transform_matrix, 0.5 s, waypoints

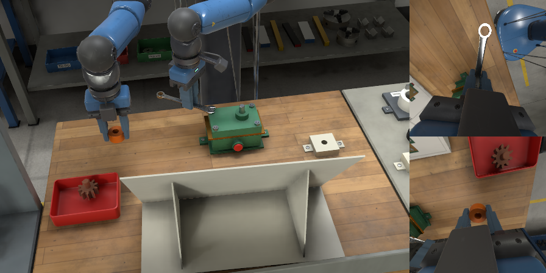R 575 -270 106, 0 0 -100, 11 -99 0, 37. L 448 -96 87, 1 -1 -100, -86 51 -1, 14. Base. Camera 1353 -44 839, -72 -1 -70, 2 100 -4
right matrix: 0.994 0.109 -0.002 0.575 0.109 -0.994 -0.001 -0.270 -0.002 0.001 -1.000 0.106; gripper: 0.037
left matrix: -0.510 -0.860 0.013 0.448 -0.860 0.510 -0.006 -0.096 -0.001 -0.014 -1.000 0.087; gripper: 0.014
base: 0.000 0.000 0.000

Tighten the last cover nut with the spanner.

right matrix: 0.995 0.104 0.005 0.574 0.104 -0.995 0.001 -0.269 0.005 -0.001 -1.000 0.107; gripper: 0.027
left matrix: -0.689 -0.725 -0.005 0.434 -0.725 0.689 0.000 -0.088 0.003 0.004 -1.000 0.087; gripper: 0.000
